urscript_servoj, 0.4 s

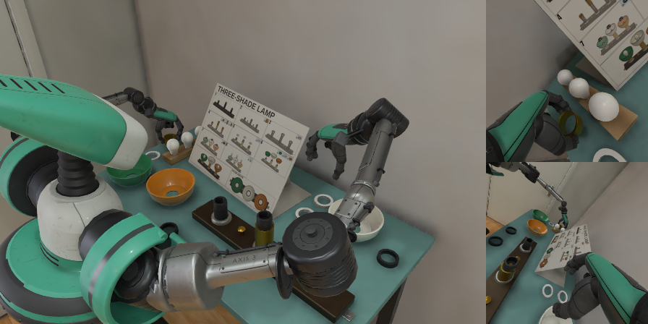R joints 132 54 -111 75 146 -78 -61, 541 -231 273, 3 14 -99, 17 97 14, 65, tips 15 7 124, 23 86 125, 6 86 125, -10 40 66, -22 39 60. L joints 78 78 -73 84 94 -50 -13, 565 461 43, 0 1 -100, -97 26 0, 42, tips 15 -17 124, 24 -74 125, 6 -74 125, -10 -40 60, -21 -40 55. Torso joints 224. Base. Camera -140 -652 823, 57 59 -57, 71 -70 -1
servoj([2.2987, 0.9458, -1.9330, 1.3121, 2.5450, -1.3666, -1.0684]) # right
rq_move(83) # right
set_thumb([0.015, 0.007, 0.124]) # right
set_index([0.023, 0.086, 0.125]) # right
set_middle([0.006, 0.086, 0.125]) # right
set_ring([-0.010, 0.040, 0.066]) # right
set_little([-0.022, 0.039, 0.060]) # right
servoj([1.3696, 1.3629, -1.2758, 1.4614, 1.6319, -0.8795, -0.2251]) # left
rq_move(143) # left
set_thumb([0.015, -0.017, 0.124]) # left
set_index([0.024, -0.074, 0.125]) # left
set_middle([0.006, -0.074, 0.125]) # left
set_ring([-0.010, -0.040, 0.060]) # left
set_little([-0.021, -0.040, 0.055]) # left
set_torso([0.224])
set_base([0.000, 0.000, 0.0000])

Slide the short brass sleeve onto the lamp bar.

set_ring([-0.010, 0.040, 0.065]) # right
set_little([-0.021, 0.039, 0.060]) # right
servoj([1.4589, 1.3647, -1.1756, 1.5234, 1.7042, -1.0894, -0.3318]) # left
rq_move(182) # left
set_thumb([0.016, -0.034, 0.121]) # left
set_index([0.023, -0.066, 0.124]) # left
set_middle([0.006, -0.066, 0.123]) # left
set_ring([-0.010, -0.041, 0.058]) # left
set_little([-0.021, -0.041, 0.053]) # left
set_base([0.000, 0.000, -0.0001])
